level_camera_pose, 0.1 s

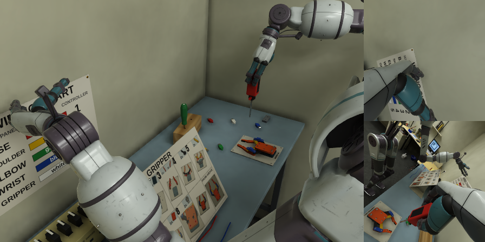R 295 530 1187, -19 97 12, -50 0 -86, 36, tips 22 29 153, 29 85 154, 5 85 155. L -366 373 734, -14 -9 99, 90 -43 9, 119, tips 21 14 152, 30 -130 154, 6 -130 154. Base. Camera 868, 0 52 85, 100 0 0
R574633547481597512450500414036t500500500i500500500m500500500 L409593434486491599590457509119t500500500i500500500m500500500 B500500500

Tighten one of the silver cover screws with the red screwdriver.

R582635543480598508466501406021t503535489i500478493m501486495
